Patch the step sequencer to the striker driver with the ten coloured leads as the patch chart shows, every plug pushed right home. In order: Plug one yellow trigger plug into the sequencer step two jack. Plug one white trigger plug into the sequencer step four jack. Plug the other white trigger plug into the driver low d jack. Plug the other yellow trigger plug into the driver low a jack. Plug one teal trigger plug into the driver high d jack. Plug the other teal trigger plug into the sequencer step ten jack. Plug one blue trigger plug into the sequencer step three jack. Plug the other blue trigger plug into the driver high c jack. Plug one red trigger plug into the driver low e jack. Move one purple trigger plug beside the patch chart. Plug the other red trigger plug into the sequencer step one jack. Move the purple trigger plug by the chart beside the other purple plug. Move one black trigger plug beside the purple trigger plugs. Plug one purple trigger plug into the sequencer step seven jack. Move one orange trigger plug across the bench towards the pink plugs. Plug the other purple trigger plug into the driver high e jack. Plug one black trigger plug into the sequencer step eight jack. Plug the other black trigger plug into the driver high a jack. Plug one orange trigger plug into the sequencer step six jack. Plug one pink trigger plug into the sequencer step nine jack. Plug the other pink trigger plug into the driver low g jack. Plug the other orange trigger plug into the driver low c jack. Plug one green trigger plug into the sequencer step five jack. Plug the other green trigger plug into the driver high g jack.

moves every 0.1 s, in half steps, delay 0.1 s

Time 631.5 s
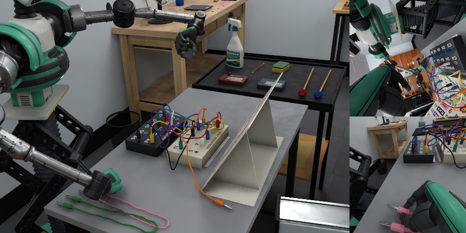C528 R426684494446574540559500581002t516534624i516558625m507545563r490543556l478542551e379594445 L507619618524543413596501527008t515470624i515437625m506457574r490460566l478461559e440580656

hold
R501502497
hold
hold
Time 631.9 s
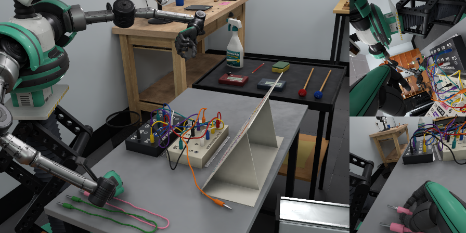C528 R426684494441568544559500581002t517534624i516558625m507545563r490543556l478542551e382597446 L507619618524543413596501527008t515470624i515437625m506457574r490460566l478461559e440580656

R499498498
R499490498t498514495
R500474500
R504456502501498497500
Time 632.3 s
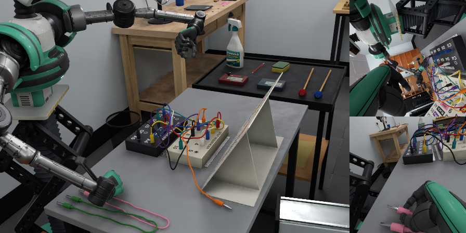C528 R426684494441568543559500581002t515534624i516558625m507545563r490543556l478542551e381596446 L507619618524543413596501527008t515470624i515437625m506457574r490460566l478461559e440580656

R512438507493498490500
R520428511486496480500t503514496
R527424515482496474500
R532422519482494471500
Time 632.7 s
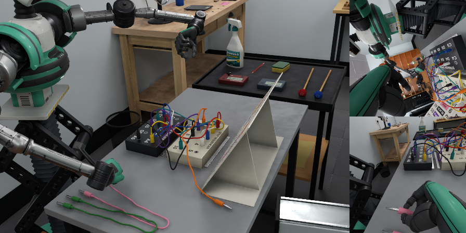C528 R428673495446574539558500581002t513535624i516558626m507545563r490543556l478542551e377589444 L507619618524543413596501527008t515470624i515437625m506457574r490460566l478461559e440580655

R534424521481494469500
R532426519480494468500
R534426521480494468500
R536430524480494468500
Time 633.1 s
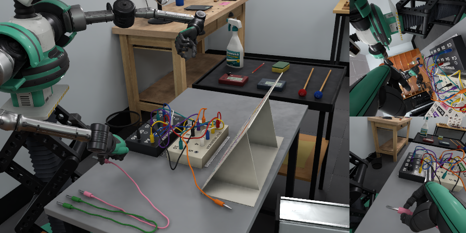C528 R436658498463589525554499584002t514535624i516558626m507545563r490543556l478542551e371579443 L507619618524543413596501527008t515470624i515437625m506457574r490460566l478461559e440580655

R544442533480494468500
R555456542482494466500
R565468552483494468500
R567474556483494468500
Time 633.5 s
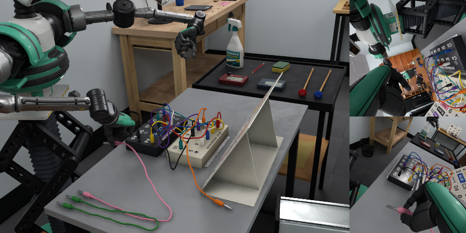C528 R446646504484598510550499586002t514535624i516558626m507545563r490543556l478542551e370577443 L507619618524543413596501527008t515470624i515437625m506457574r490460566l478461559e440580655

R570474556482494466500
R570474556482494464500
R568476557482494464500e565532516
R568476557482494464500
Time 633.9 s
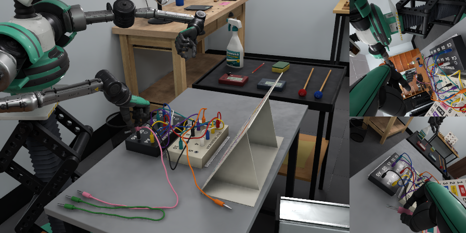C528 R461640515507600497547499589002t514535624i516558626m507545563r490543556l478542551e381586444 L507619618524543413596501527008t515470624i515437625m506457574r490460566l478461559e440580656

R568480557482494464500
R565488560483494465500
R564498565485494464500
R560506570485494464500
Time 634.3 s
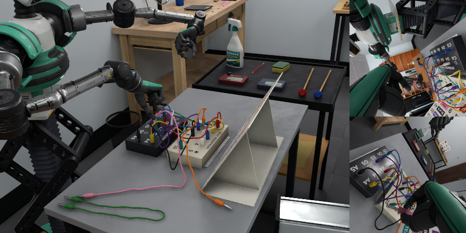C528 R476636526532594486543499590002t514535624i516558626m507545563r490543556l478542551e396592449 L507619618524543413596501527008t515470624i515437625m506457574r490460566l478461559e440580655

R559516571485494464500
R554526568486494466500
R545550552488496472500
R536570531490496478500
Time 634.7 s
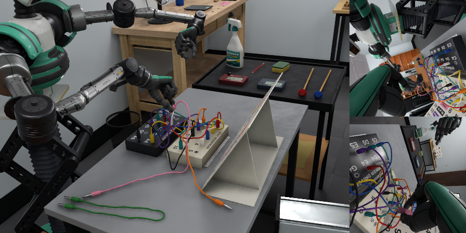C528 R490637540554581478539499592002t515535624i516558626m507545563r490543556l478542551e409602458 L507619618524543413596501527008t515470624i515437625m506457574r490460566l478461559e440580655

R530574511491496477500
R526566499490496475500t503514495i502488495
R518546495493496478500
R508528494493496483500
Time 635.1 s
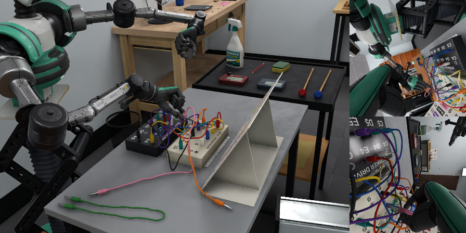C528 R498650544567569475536499593002t515535624i516558625m507545563r490543556l478542551e410610464 L507619618524543413596501527008t515470624i515437625m506457574r490460566l478461559e440580655

hold
hold
Rt500513496i502486495
R500502500
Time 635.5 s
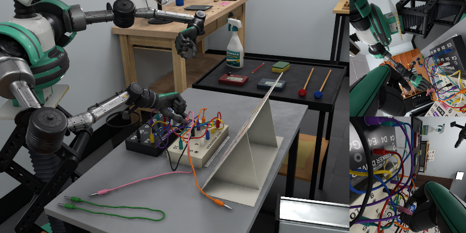C528 R499653543573563474535499594001t516535624i516559625m507545563r490543556l478542551e409613464 L507619618524543413596501527008t515470624i515437625m506457574r490460566l478461559e440580655

R500502500499500498500
hold
hold
R503502505503500493500
